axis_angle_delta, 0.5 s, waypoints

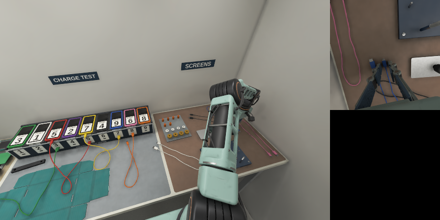R 463 -477 25, 0 0 -100, -19 98 0, 24. Base. Camera 2 114 698, 73 -19 -65, -25 -97 0

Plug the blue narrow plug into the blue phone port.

position: 0.0 0.0 -0.4
base: 0.0 0.0 0.0
